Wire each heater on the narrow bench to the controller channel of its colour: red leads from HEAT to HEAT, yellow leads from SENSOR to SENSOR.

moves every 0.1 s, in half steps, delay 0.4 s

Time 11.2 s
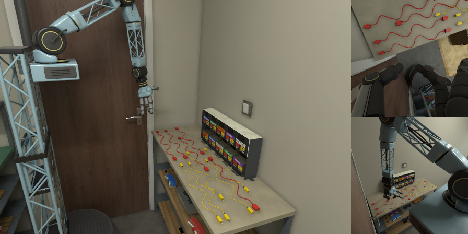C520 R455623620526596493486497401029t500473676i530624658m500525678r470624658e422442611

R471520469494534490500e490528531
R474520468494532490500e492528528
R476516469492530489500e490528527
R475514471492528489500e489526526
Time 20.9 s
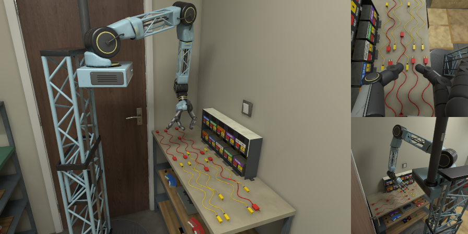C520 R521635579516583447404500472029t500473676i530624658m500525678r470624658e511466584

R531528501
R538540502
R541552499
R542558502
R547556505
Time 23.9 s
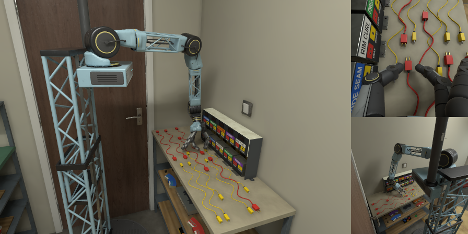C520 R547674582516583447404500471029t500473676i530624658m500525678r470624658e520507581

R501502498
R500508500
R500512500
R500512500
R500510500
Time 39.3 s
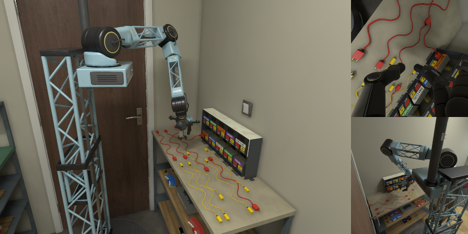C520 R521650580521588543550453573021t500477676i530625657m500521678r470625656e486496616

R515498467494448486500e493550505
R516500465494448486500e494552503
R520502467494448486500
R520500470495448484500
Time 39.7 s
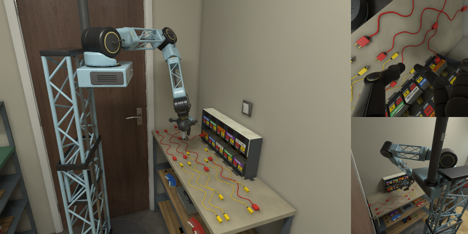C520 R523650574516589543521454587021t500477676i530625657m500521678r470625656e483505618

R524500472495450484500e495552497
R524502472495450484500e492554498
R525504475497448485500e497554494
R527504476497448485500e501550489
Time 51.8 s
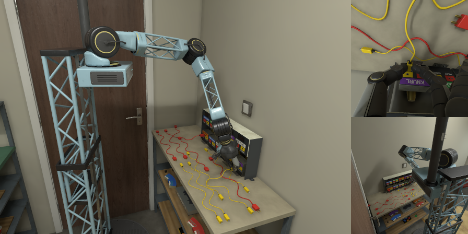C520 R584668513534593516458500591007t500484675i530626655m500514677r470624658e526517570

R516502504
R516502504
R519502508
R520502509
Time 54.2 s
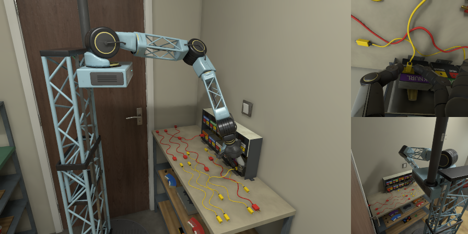C520 R590668515534593516457500590026t500472674i530626655m500522676r470625657e527517569

Rt500501500
hold
R498498499t500499500i500498501m500503500r500500499
R490492497t500498500m500504500
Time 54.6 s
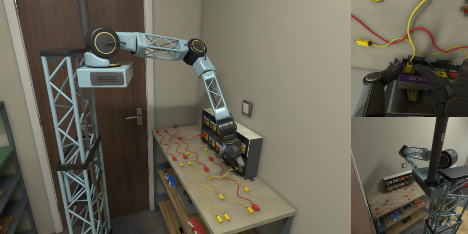C520 R590668515534593516457500590023t500475676i530626655m500521678r470625657e527517569

R480484496r500501499
R466478496500494500500t500498500r500502498
R450474496500488500500i500501500
R429474497501480498500r500504496e487494525
R414476500501472498500e483504527
R402478509503462499500e483510527
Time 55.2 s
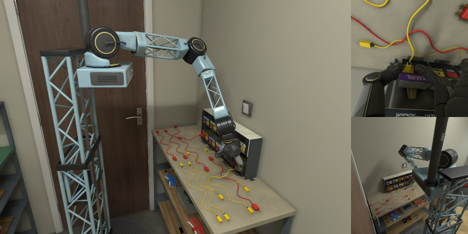C520 R587666515534593516457500590028t500473676i530624657m500525678r470621660e526516570

R399482519503454499500r500503497
R401486533503450499500
R409488552504448497500
R436494575505448498500e464514551
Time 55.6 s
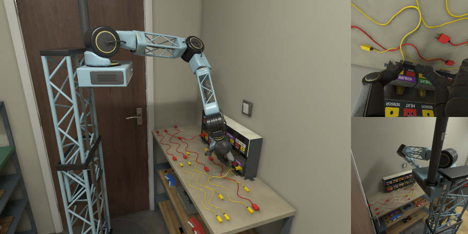C520 R568660515531592524438500579029t500472676i530625657m500525678r470621660e523514577

R467498593504448500500r500503497e458514554
R506506600504446500500
R534514597504446500500
R548522580504450500500r500503497
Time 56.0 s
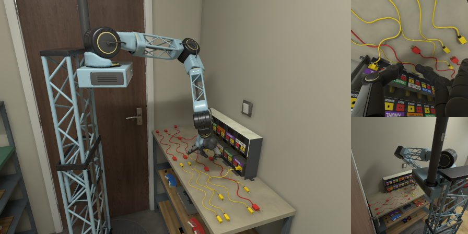C520 R549657526522591535414501550029t500472676i530625657m500525678r470620661e516518586

R549526562504454500500r500503497
R541526542503462499500r500503497
R532526528503472499500r500503497e500536491
R522526518503482499500
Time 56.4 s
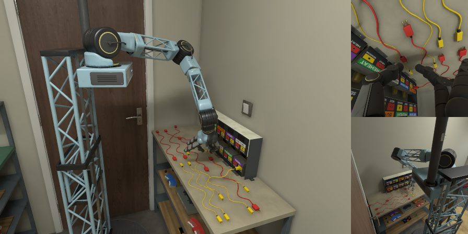C520 R553660546506590543401500513029t500472676i530625657m500525678r470619662e510521593

R512522511502490501500
R506516506500496500500r500506495
R504512502r500506495
R500508500
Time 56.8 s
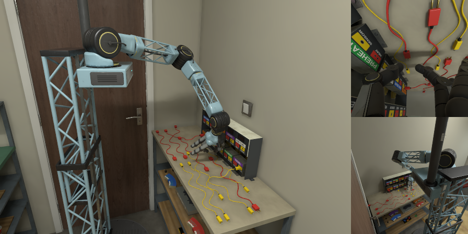C520 R560665554495589545401500490029t500472676i530625657m500525678r470616665e510529591

R500504500501500498500r500505496
Rr500505496
Rr500505496
Rr500504496
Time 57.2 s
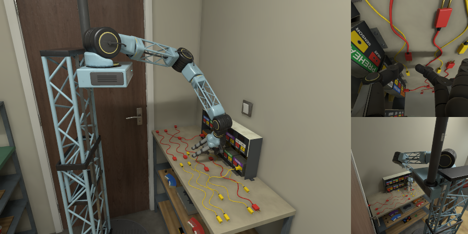C520 R561668554494589545401500488029t500472676i530625657m500525678r470618663e510531590

Rr500503497
R500502500
R503510504500506500500
R503520506500512500500
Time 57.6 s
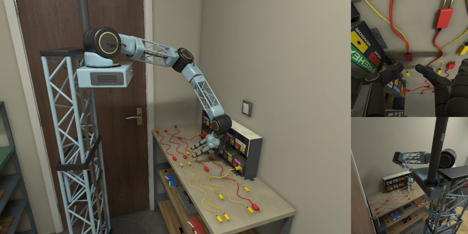C520 R561668554495589545401500488029t500472676i530625657m500525678r470622659e510531590

R503524506500516500500
R502526505500516500500
R503526504500514500500
R500526500500514500500
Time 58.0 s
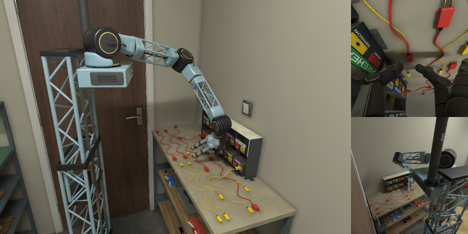C520 R562671555497589545400500492029t500472676i530625657m500525678r470624657e510532590

R500520500500510500500
R498514499
R490506497
R482502495
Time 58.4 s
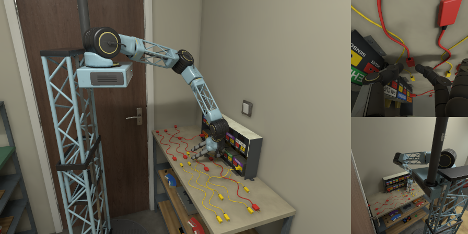C520 R562676556501589546400500502029t500472676i530625657m500525678r470624657e511533589

R477500492e490504511
R475500491
R477500492
R480498494
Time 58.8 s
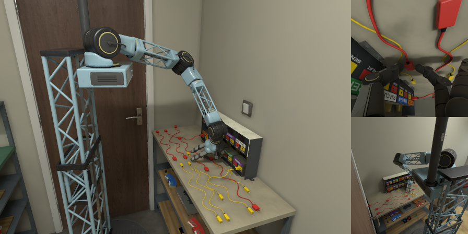C520 R561678556502589546400500505029t500472676i530625657m500525678r470624657e510535589

R489492499
R497486501500498500500
R502482501498494499500
R504482500497488501500
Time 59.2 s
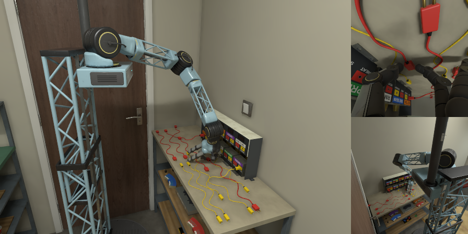C520 R556678554502589545400500505029t500472676i530625657m500525678r470624657e509535590

R505482503496482500500
R506482501493474501500
R504480502493472501500
R504480502494472499500
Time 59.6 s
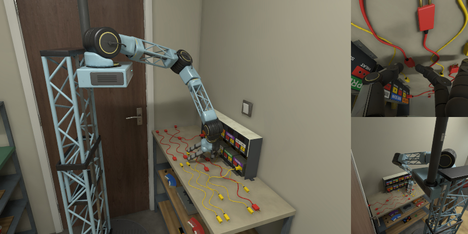C520 R556675554500589545400500501029t500472676i530625657m500525678r470624657e508533592

R505482503494474499500
R505484503494480499500
R503490504496488498500
R502496501
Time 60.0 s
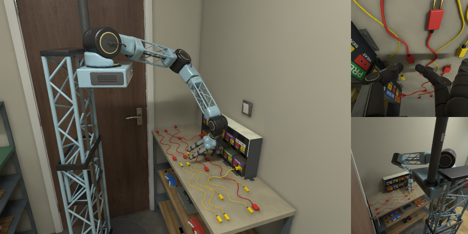C520 R556671554492592539402500481029t500472676i530625657m500525678r470624657e506532595

R503500499500498500500
Re498508499
R500502500
hold
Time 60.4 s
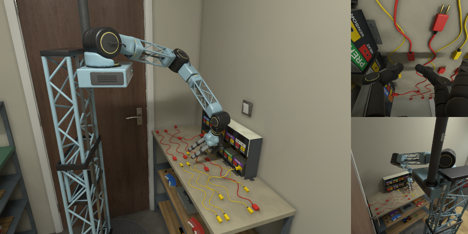C520 R557669555489593536404500471029t500472676i530625657m500525678r470624657e504532597

hold
hold
hold
R497506496500492500500
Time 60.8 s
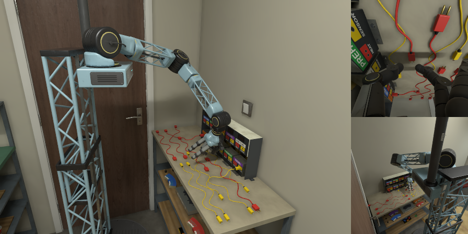C520 R557669555489593536405500470029t500472676i530625657m500525678r470624657e504533597

R496514495500484500500
R497518496500480500500
R499518497500480500500
R499516497500478500500
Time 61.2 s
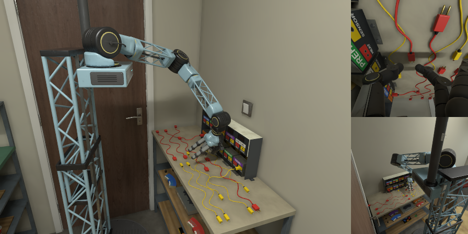C520 R557669555488593535405500468029t500472676i530625657m500525678r470624657e504534597

R500516500500478500500
R500518500500478500500
R500518500500478500500
R500518500500484500500
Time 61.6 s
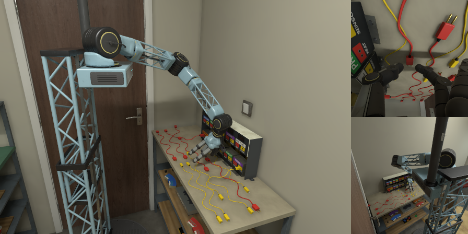C520 R556673554484593533410500456029t500472676i530625657m500525678r470624657e504537595

R500516500500490500500e507504490
R500512500e515490488
R502508501e515486490
Re511492492
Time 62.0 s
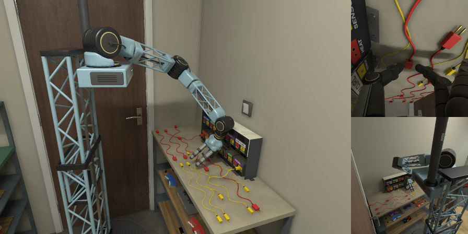C520 R556677554478593530419500441029t500472676i530625657m500525678r470624657e503543594

hold
hold
hold
Rt500503500m500497500
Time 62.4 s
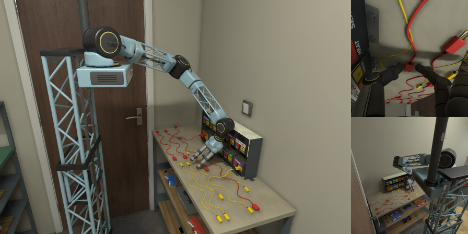C520 R557679554477593530421500439029t500473676i530625657m500525678r470624657e505541592

Rt500505500m500496500
Rm500496500
Rt500505500m500496500
Rt500505500m500496500
Rt500507498i500498501m500490497r500498502
Rt500516493i500495504m500476489r500493506
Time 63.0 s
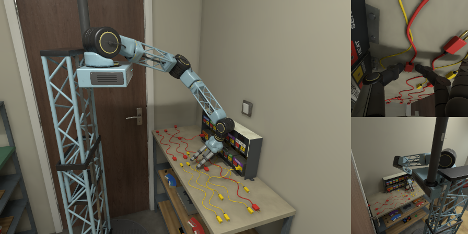C520 R557679554477593530421500439024t500475676i530625657m500522678r470624657e506540591

Rt500525488i500492506m500464480
Ri500492506m500465481r500492506
R498502499t500525489i500492506m500464482r500492506
Ri500492506r500492506
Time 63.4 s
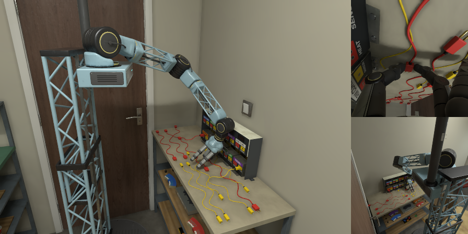C520 R557679554478593530421500439018t500478676i530623658m500519678r470624658e506540591

R498504499i500492505r500492505
Ri500492505r500492505
Ri500492505r500492505
Ri500492505r500492505
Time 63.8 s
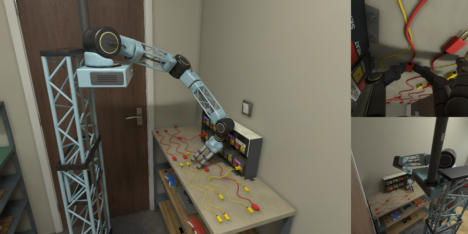C520 R557679554477593530421500439015t500479675i530614665m500518677r470614665e506541591

Ri500492505r500492505
Ri500492505r500494503
Ri500514490r500514491
Rr500515491
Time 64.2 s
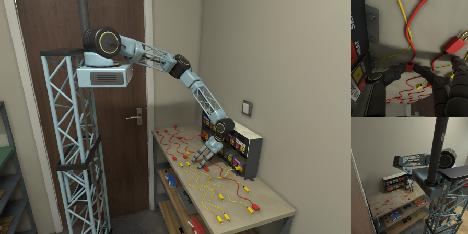C520 R557679554478593530421500439015t500479675i530606670m500518677r470605671e506541591

Ri500514490r500515491
Ri500514489m500464481r500513490
Ri500509493
hold
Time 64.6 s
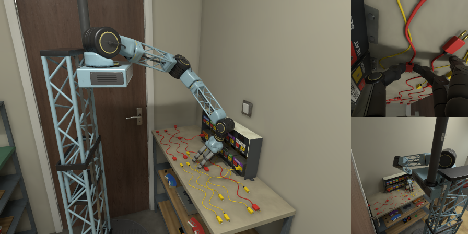C520 R557679554477593529421500439015t500480675i530609669m500518677r470605671e506541592

Rr500505495
hold
hold
hold
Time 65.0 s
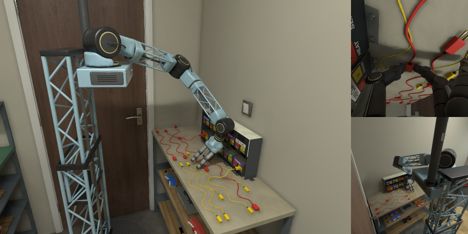C520 R557679554478593530421500439015t500480675i530625657m500518677r470618663e506541591

R498496499
R496488498
R490474493502504501500
R484466483504512502500
R478468473506520506500
R473474465508526506500
R471480460511534506500
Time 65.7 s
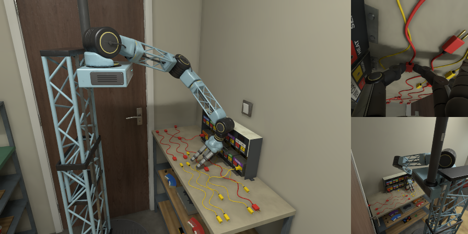C520 R556677553477593530420500440015t500480675i530626656m500518677r470618663e506538592

R472486455513542505500e539484457
R474490450513546505500e540488451
R477492449513548505500e539490448
R484494449512550504500
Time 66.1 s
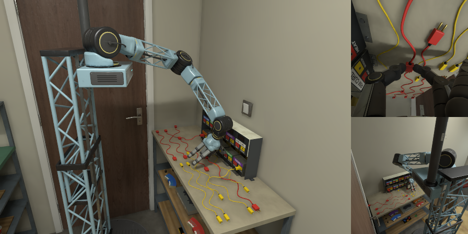C520 R552671549480591536413500451015t500480675i530626656m500518677r470618663e509534590

R489494449511550501500
R501494451507550499500
R513494455503550499500
R525494461499550502500
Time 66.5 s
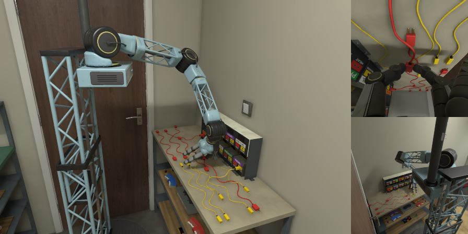C520 R546669537494586551401500488015t500480675i530626656m500518677r470618663e520530578

R532492469496550503500
R539492478495550502500
R542494484492550502500e502466505
R548496491490550506500e496464516
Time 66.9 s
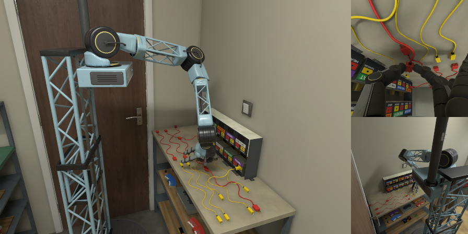C520 R548667527514583553403500526015t500480675i530626656m500518677r470618663e526525568

R548498496488548510500
R550498499488546510500
R551498502490544511500
R549502506493538510500
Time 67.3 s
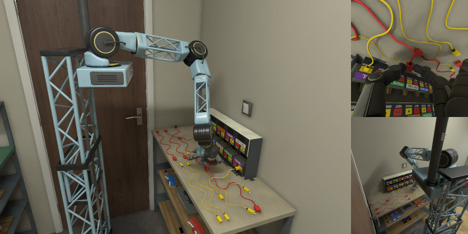C520 R557666522531586541420500560015t500480675i530626656m500518677r470618663e528517568

R546506506494528508500
R537506506494518506500
R526504507498510504500
R515502506499504502500
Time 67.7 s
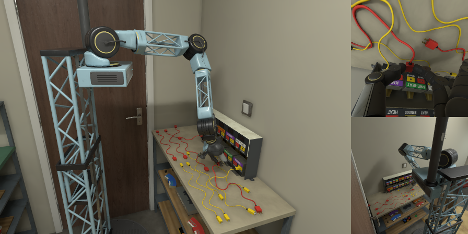C520 R567666522535590525442499581015t500480675i530626656m500518677r470618663e527510570

R508502502
R504502502
R502502501
hold
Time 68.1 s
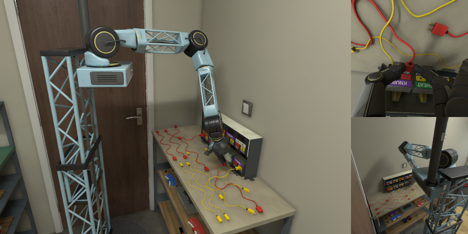C520 R575668523534593517456499590015t500480675i530626656m500518677r470618663e528506568

hold
hold
R508500502
R518500505500502500500
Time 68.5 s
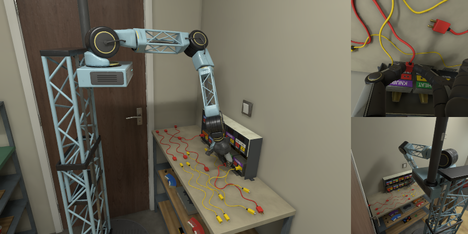C520 R576668524534593517456500590015t500480675i530626656m500518677r470618663e528506568

R523500508
R522500509
R520500509
R521500507
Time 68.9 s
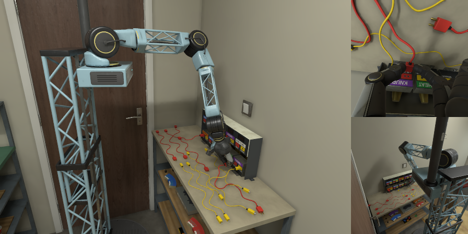C520 R578668524534593517456500590015t500480675i530626656m500518677r470618663e528506568

R521500507
R518502505
R521502507
R521504507
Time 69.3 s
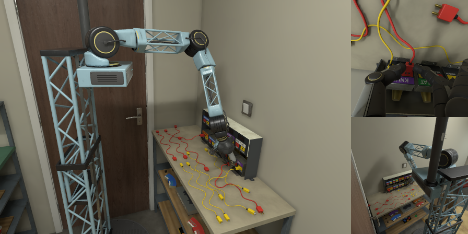C520 R583668526534593517456500590015t500480675i530626656m500518677r470618663e529506566

R523504508
R521504507
R519504508
hold
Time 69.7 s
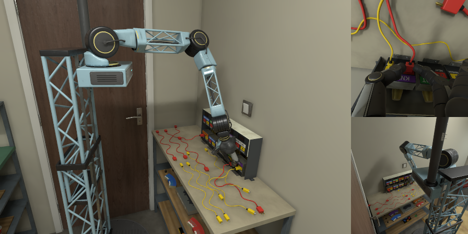C520 R586668527533593516456500590015t500480675i530626656m500518677r470618663e529506565

hold
R512502504
R504500502e497504510
R500500500
R496500500
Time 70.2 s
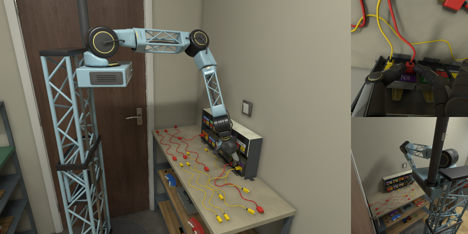C520 R586669527533593516457500590015t500481675i530626656m500519677r470618663e529506565

R494500499
R492500498
hold
hold
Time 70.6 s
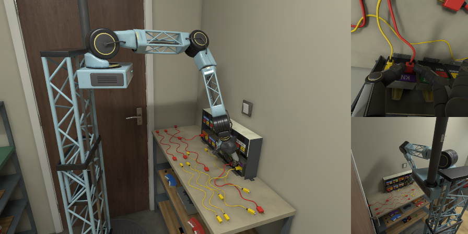C520 R586669527534593516457500590015t500480675i530626656m500519677r470618663e529506566

Rt500490500i500500499m500508500
Rt500485500m500507499
Rt500486499i500502498
Ri500505495m500507500
Rt500500501i500505495m500502501
